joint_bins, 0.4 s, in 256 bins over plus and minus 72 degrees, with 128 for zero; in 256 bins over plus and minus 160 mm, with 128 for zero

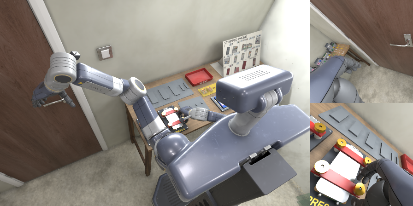R joints 63 28 -115 121 -7 -89 60, 371 -85 912, 0 0 -100, 100 -4 0, 38, tips 15 20 125, 24 73 126, 7 73 125, -10 40 64, -22 40 57. L joints 10 107 44 73 -73 -107 -26, 423 528 1367, 0 0 -100, -59 -80 0, 96, tips 15 12 123, 21 -106 124, 4 -106 125, -13 -107 122, -28 -104 102. Torso joints 658. Base. Camera -95 392 1919, 53 -29 -80, -44 -90 4

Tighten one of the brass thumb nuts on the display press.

132 169 128 126 188 181 74 102 128 128 128 128 128 128 128 128 128 128 128 129 129 128 129 128 128 128 128 128 128 128 255 128 128 128 128 128 128 128 128 128 128 128 128 128 128 128 128 128 128 128
